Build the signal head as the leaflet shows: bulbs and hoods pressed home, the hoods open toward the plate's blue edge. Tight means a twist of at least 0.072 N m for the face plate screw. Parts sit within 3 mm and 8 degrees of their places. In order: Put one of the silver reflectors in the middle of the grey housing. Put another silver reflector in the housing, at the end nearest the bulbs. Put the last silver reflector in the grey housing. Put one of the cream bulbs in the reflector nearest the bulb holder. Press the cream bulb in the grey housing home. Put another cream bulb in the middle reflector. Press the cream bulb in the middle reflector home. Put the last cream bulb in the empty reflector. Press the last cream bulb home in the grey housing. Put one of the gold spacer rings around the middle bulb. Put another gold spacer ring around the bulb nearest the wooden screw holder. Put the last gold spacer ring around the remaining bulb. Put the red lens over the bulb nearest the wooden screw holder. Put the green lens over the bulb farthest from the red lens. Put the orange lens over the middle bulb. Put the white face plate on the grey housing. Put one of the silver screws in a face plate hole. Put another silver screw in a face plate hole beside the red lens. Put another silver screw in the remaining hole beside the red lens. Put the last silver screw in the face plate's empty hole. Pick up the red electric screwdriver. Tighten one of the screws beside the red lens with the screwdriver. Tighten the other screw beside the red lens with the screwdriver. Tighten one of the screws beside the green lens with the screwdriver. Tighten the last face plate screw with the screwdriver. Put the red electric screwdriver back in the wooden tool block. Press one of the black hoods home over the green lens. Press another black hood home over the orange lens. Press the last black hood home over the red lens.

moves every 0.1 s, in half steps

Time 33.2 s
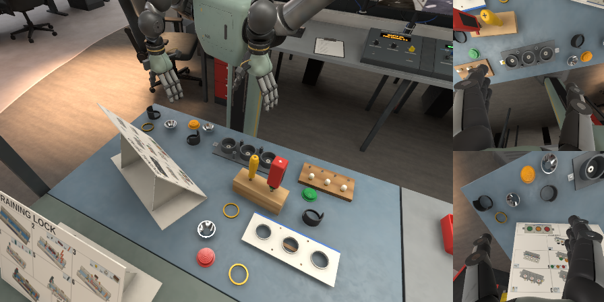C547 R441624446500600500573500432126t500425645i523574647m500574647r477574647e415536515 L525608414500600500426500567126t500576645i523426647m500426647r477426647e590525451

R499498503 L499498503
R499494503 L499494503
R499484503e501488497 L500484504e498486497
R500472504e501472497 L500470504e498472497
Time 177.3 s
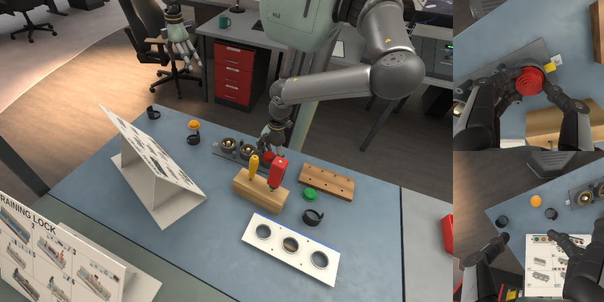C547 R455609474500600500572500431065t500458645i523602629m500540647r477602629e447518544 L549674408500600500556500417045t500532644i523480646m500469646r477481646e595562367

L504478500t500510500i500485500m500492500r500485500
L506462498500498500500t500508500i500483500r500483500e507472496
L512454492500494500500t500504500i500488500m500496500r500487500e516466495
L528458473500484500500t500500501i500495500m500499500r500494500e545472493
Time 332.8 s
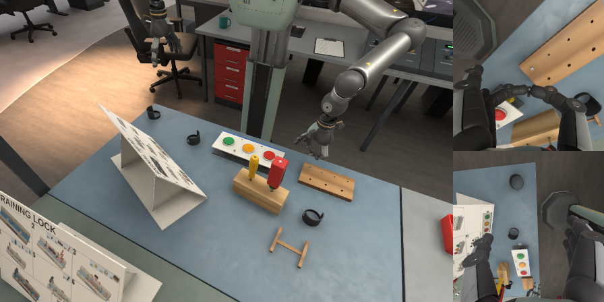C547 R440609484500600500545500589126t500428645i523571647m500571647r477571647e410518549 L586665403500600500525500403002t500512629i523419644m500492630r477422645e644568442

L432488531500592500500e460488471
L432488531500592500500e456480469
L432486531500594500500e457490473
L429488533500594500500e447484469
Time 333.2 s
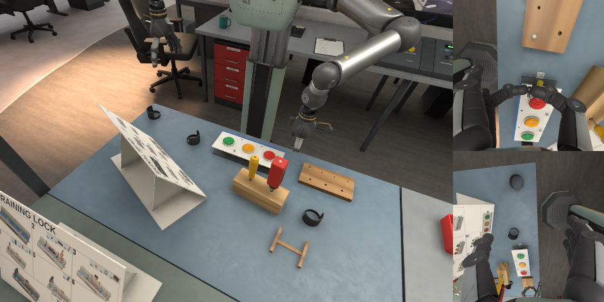C547 R440609484500600500545500589126t500428645i523571647m500571647r477571647e410518549 L573662409500600500464500407002t500512629i523419644m500492630r477422645e635566437

L427488534498594501500e446482471
L423486535498594501500e439482470
L420486539500590500500e429478470
L421486536500584500500e425476472
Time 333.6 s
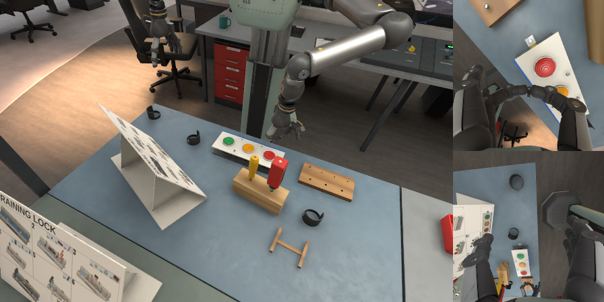C547 R440609484500600500545500589126t500428645i523571647m500571647r477571647e410518549 L556660416500600500412500453002t500512629i523419644m500492630r477422645e622561430

L427488534500572500500e432488479
L443488529500554500500
L461490520498534501500
L480496513498518501500
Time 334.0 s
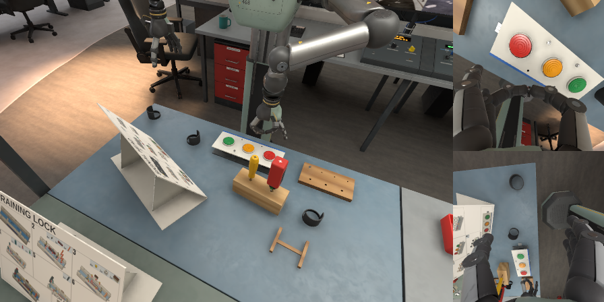C547 R439609484500600500545500589126t500428645i523571647m500571647r477571647e410518549 L543658422500600500400500494002t500512629i523419644m500492631r477422645e611559427

hold
hold
hold
hold
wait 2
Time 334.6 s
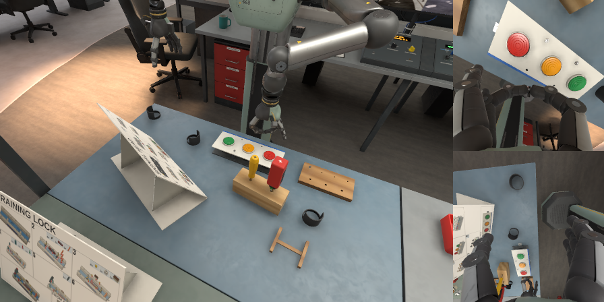C547 R439609484500600500545500589126t500428645i523571647m500571647r477571647e410518549 L542658422500600500400500496002t500512629i523419644m500492631r477422645e610559427

L503500501
hold
hold
L503498501t500497499i500501500m500507496
hold
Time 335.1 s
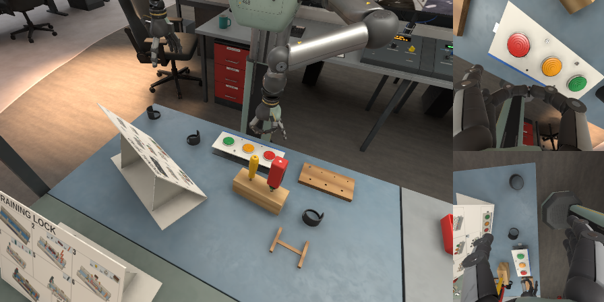C547 R439609484500600500545500589126t500428645i523571647m500571647r477571647e410518549 L543658422500600500400500496002t500512629i523420644m500492630r477422645e610559427

L500498500
L499498498i500502501 B499500500
L500498496 B497500500
L498498494 B495500500
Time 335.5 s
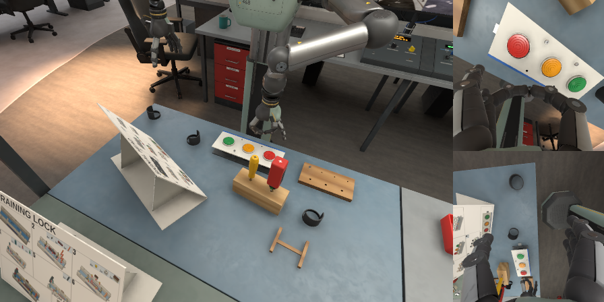C547 R440609484500600500545500589126t500428645i523571647m500571647r477571647e410518549 L542658422500600500400500496002t500512629i523422645m500492630r477422645e610559428

L497498492 B494499500
L496498490 B493499500
L494498487 B491500500
L492498484 B490500500
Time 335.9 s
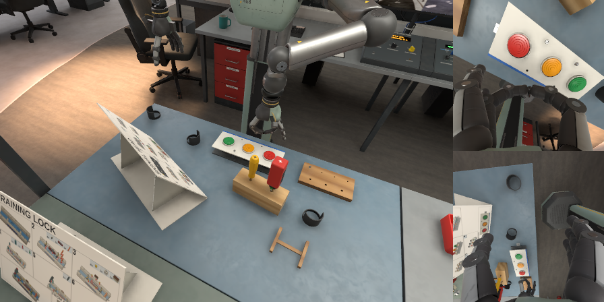C547 R441609488500600500545500589126t500428645i523571647m500571647r477571647e411518552 L542658422500600500400500496002t500512629i523422645m500492630r477422645e610559430

L493498481 B489499500
L494498480 B488499500
L492498479 B487499500
L491498478 B487499500
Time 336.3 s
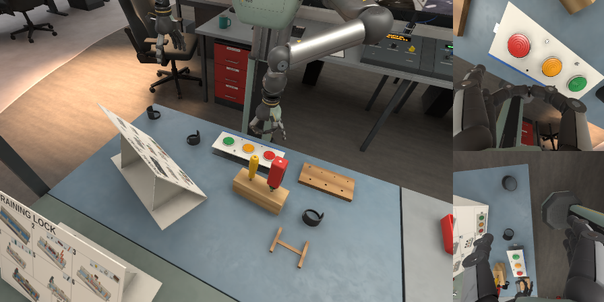C547 R443609492500600500545500589126t500428645i523571647m500571647r477571647e413518557 L543658422500600500400500496002t500512629i523422645m500492630r477422645e609559435

L490500473 B486499500
L490500473 B485499500
L490498473 B484499500
L490498473 B484499500
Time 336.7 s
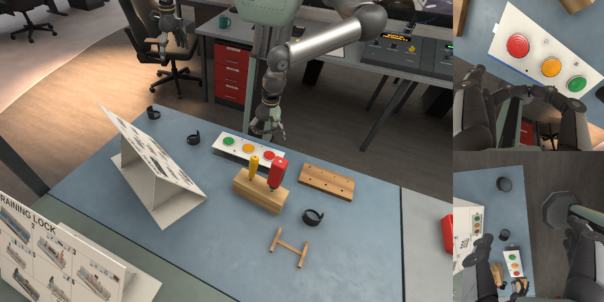C547 R445609498500600500545500589126t500428645i523571647m500571647r477571647e416518563 L542658422500600500400500496002t500512629i523422645m500492630r477422645e608559440

L490498473 B484499500
L489498471 B484499500
L488498470 B483499500
L489498471 B484499500
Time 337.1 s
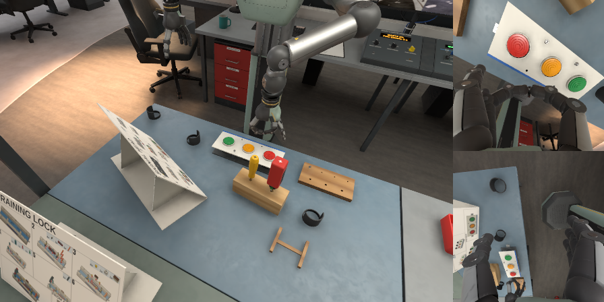C547 R448609505500600500545500589126t500428645i523571647m500571647r477571647e419518570 L542658422500600500400500496002t500512629i523422645m500492630r477422645e605559447

L490498473 B484499500
L491498475 B485499500
L491498475 B485499500
L491498475 B486499500
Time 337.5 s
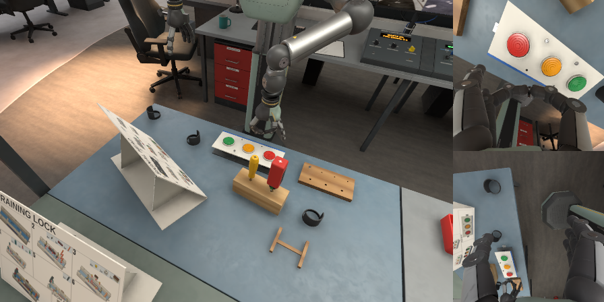C547 R450609511500600500545500589126t500428645i523571647m500571647r477571647e421518576 L542658422500600500400500496002t500512629i523422645m500492630r477422645e603559453

L491500478 B486499500
L492500479 B487500499
L493498481 B488500499
L495498484 B490499500
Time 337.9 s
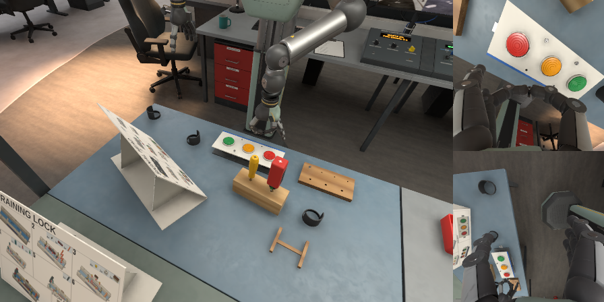C547 R453609517500600500545500589126t500428645i523571647m500571647r477571647e424518582 L542658422500600500400500497002t500512629i523422645m500492630r477422645e600559459

L495498484 B491499501
L496500486 B492500500
L498498489 B493500500
L498498494 B495499500
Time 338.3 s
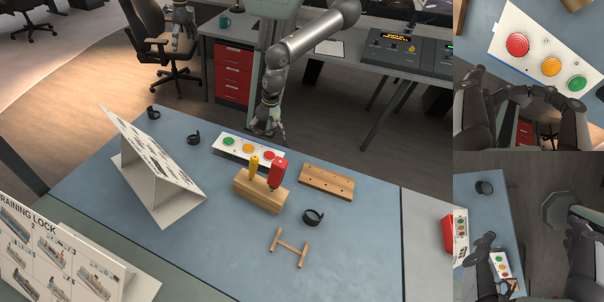C547 R454609520500600500545500589126t500428645i523571647m500571647r477571647e425518585 L542658422500600500400500496002t500512629i523422645m500492630r477422645e598559463

L500498496 B497499500
L499500498 B498500500
hold
L503498501
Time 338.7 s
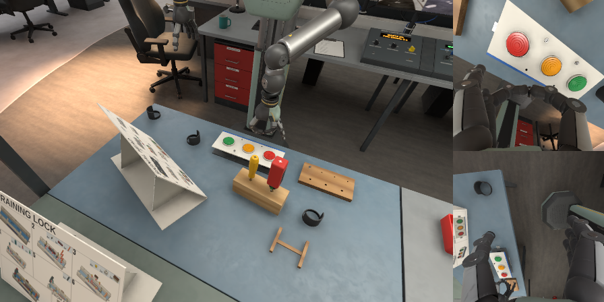C547 R454609521500600500545500589126t500428645i523571647m500571647r477571647e425518586 L542658422500600499400500496002t500512629i523422645m500492630r477422645e597559464

hold
hold
hold
L502498503490500499500
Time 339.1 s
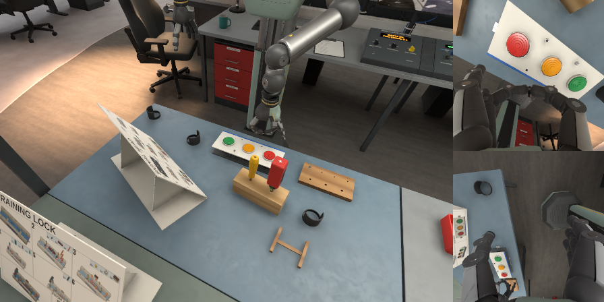C547 R455609521500600500545500589126t500428645i523571647m500571647r477571647e425518586 L542658422500600499400500496002t500512629i523422645m500492630r477422645e597559464

L502498503481500500500
L502498503478498500500
L502498503476498499500
L502500503473498498500
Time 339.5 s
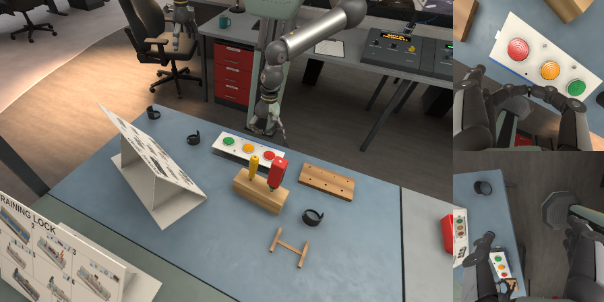C547 R455609521500600500545500589126t500428645i523571647m500571647r477571647e425518586 L542658422501599484400500496002t500512629i523422645m500492630r477422645e603558463

L502502503471500499500
L502502503468500499500
L502502503468498499500
L503504505468498499500
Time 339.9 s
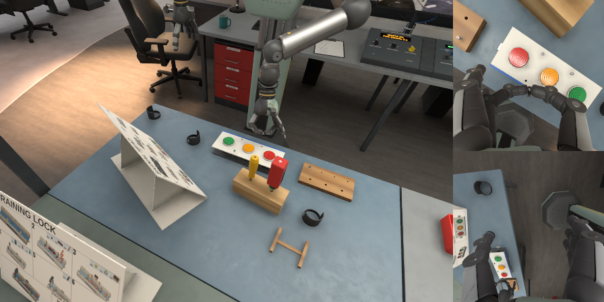C547 R455609521500600500545500589126t500428645i523571647m500571647r477571647e425518586 L542659422502592461400500495002t500512629i523422645m500492630r477422645e606559463

L503506505466498498500
L502506503465498496500
L500506504466498498500
L503510505464498499500
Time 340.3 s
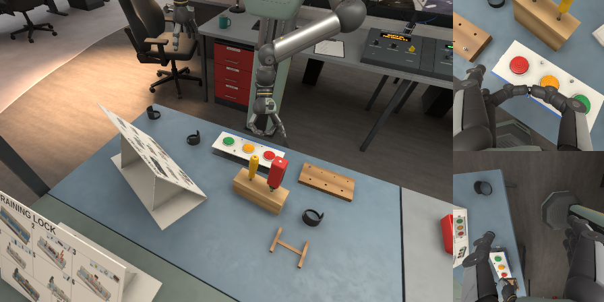C547 R455609521500600500545500589126t500428645i523571647m500571647r477571647e425518586 L543660422504579439400500494002t500512629i523422645m500492630r477422645e603562463

L503512505463498498500
L502510503465498496500
L504510502465498496500
L505512504466498498500
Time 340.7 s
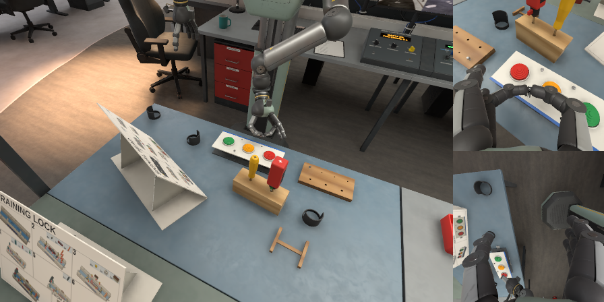C547 R455609521500600500545500589126t500428645i523571647m500571647r477571647e425518586 L543662422506559420400500493002t500512629i523422645m500492630r477422645e595570466

L505512504466498498500
L504512502466498498500e472566527
L504514502467498497500e483572530
L505514504469498496500e490568530
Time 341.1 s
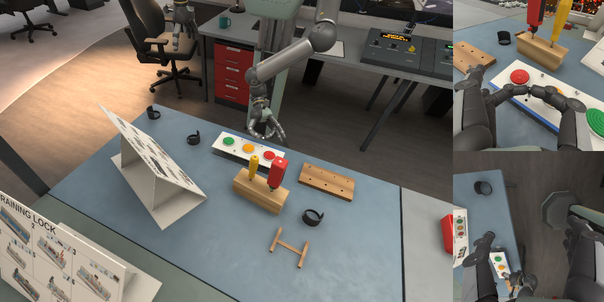C547 R454609521500600500545500589126t500428645i523571647m500571647r477571647e425518586 L543665422507537408400500492002t500512629i523422645m500492630r477422645e590584472

L507512503470498498500e491552527
L505512504471500499500e487538525
L504512502473500498500e479530523
L504512502476500496500e471528525
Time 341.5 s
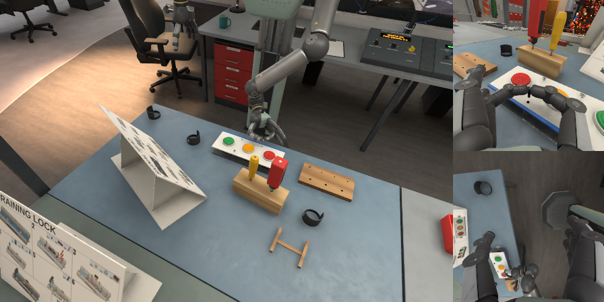C547 R455609521500600500545500589126t500428645i523571647m500571647r477571647e425518586 L544667422508519402400500492002t500512629i523422645m500492630r477422645e588594477

L504510502480500498500
L504504502488500500500
hold
hold
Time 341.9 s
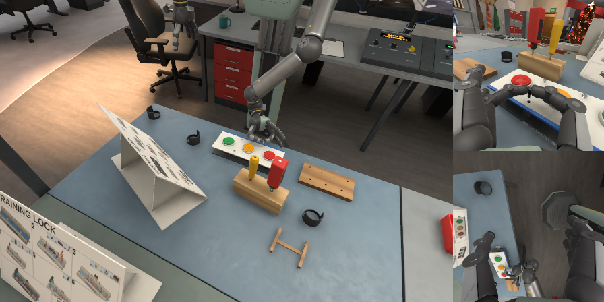C547 R454609521500600500545500589126t500428645i523571647m500571647r477571647e425518586 L544669422509507401400500491002t500512629i523422645m500492630r477422645e584598481

L502498503500500500500
hold
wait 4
L503498501
L503500501
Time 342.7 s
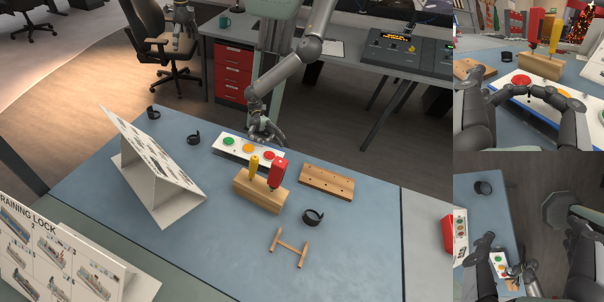C547 R455609521500600500545500589126t500428645i523571647m500571647r477571647e425518586 L544669422509507401400500491002t500512629i523422645m500492630r477422645e584598481

L502504499
L503508498
L503510498
L502510499
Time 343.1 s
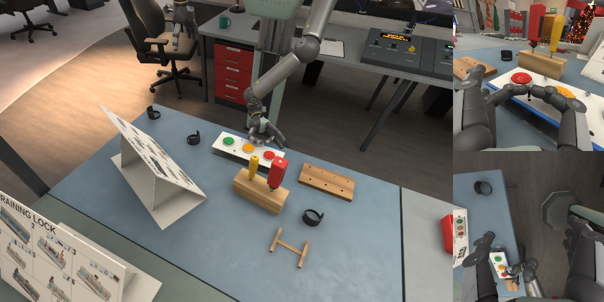C547 R454609521500600500545500589126t500428645i523571647m500571647r477571647e425518586 L544671421509507401400500491002t500512629i523422645m500492630r477422645e583598481

L500506500
hold
hold
L504498502
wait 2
L504498502
hold
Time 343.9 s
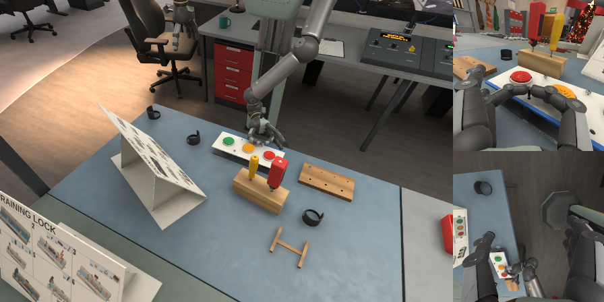C547 R454609521500600500545500589126t500428645i523571647m500571647r477571647e425518586 L544672421509507401400500491002t500512629i523422645m500492630r477422645e582598482

L506500501
hold
L504498502
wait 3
L501498502
hold
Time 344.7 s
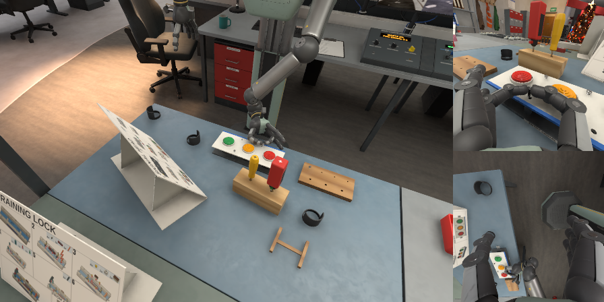C547 R455609521500600500545500589126t500428645i523571647m500571647r477571647e425518586 L544672421509507401400500491002t500512629i523422645m500492630r477422645e582598482

hold
L501498502
L499498503
hold
hold
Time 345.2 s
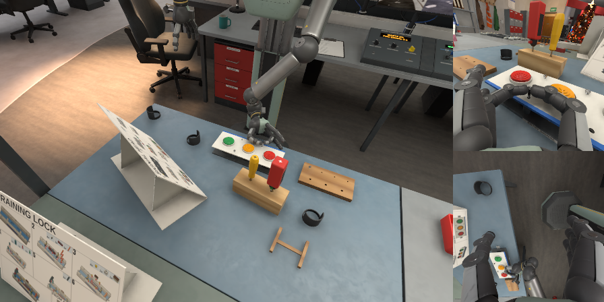C547 R454609521500600500545500589126t500428645i523571647m500571647r477571647e425518586 L543672421509507401400500491002t500512629i523422645m500492630r477422645e581598482

hold
L503498501t500496498m500505497
hold
hold
hold
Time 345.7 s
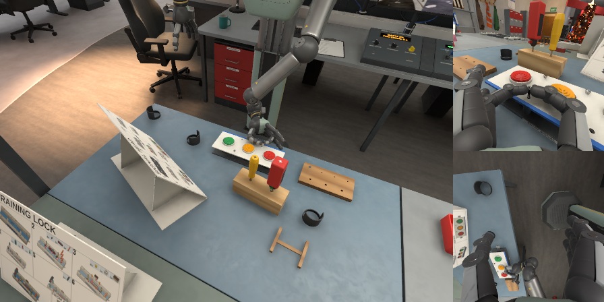C547 R455609521500600500545500589126t500428645i523571647m500571647r477571647e425518586 L543672421509507401400500491002t500512629i523422645m500492631r477422645e581598482

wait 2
L503502501
L503504501
L502504503
hold
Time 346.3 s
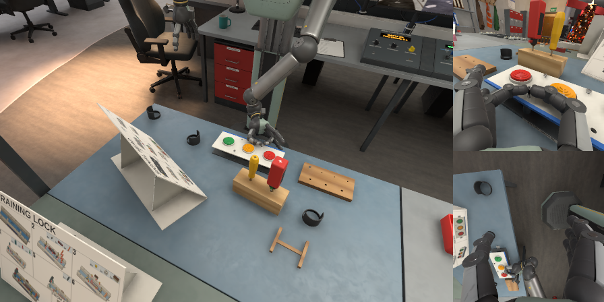C547 R454609521500600500545500589126t500428645i523571647m500571647r477571647e425518586 L543673421509507401400500491002t500512629i523422645m500492631r477422645e581599483

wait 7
L503498501
L504498500
L504500500
L503502501
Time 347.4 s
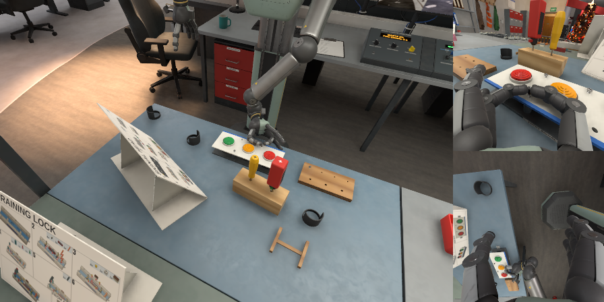C547 R454609521500600500545500589126t500428645i523571647m500571647r477571647e425518586 L544673421509507401400500491002t500512629i523422645m500492631r477422645e580598483

L501504502
L501504502
hold
hold
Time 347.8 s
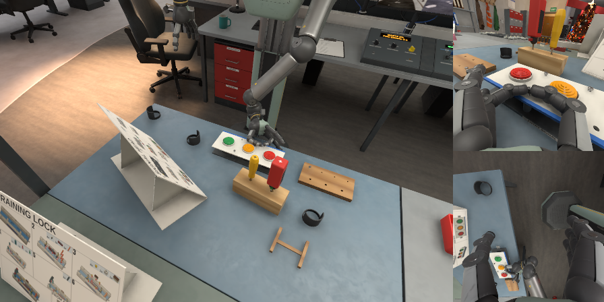C547 R454609521500600500545500589126t500428645i523571647m500571647r477571647e425518586 L543674421509507401400500491002t500512629i523422645m500492631r477422645e580599484

L504498502
hold
hold
hold
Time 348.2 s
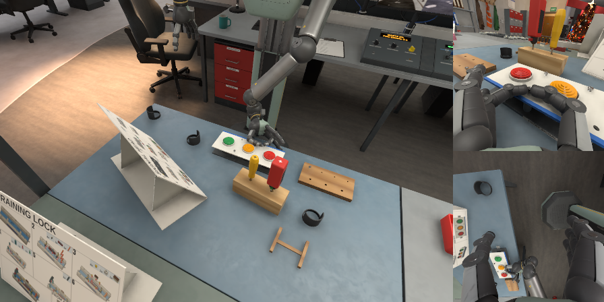C547 R454609521500600500545500589126t500428645i523571647m500571647r477571647e425518586 L544674421509507401400500491002t500512629i523422645m500492631r477422645e580599483

hold
Lt500497498m500505497
Lt500499499m500502499
Lt500501500m500499500
hold
Lt500501500m500499500
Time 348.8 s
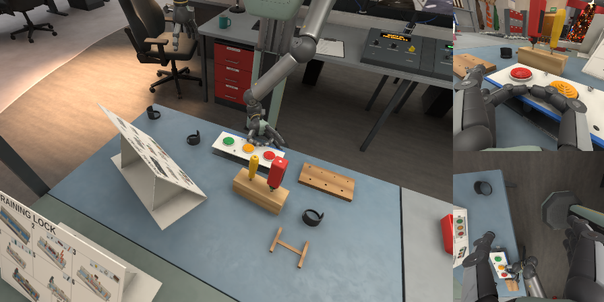C547 R454609521500600500545500589126t500428645i523571647m500571647r477571647e425518586 L544674421509507401400500491004t500513629i523422645m500491631r477422645e580599483

Lt500502500m500498500
Lt500503500m500497500
Lt500506500i500493496m500493500r500493496
Lt500506500i500486492r500486492
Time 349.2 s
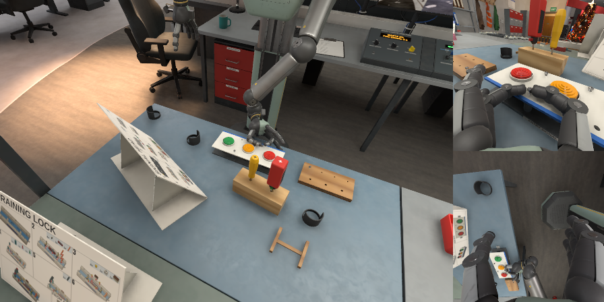C547 R455609521500600500545500589126t500428645i523571647m500571647r477571647e425518586 L544674421509507401400500491009t500515629i523421645m500488631r477421645e580599483

Lt500506500i500481488r500481488
Lt500505500i500484490r500484490
Li500489492r500489492
Lt500503501i500493494r500494495
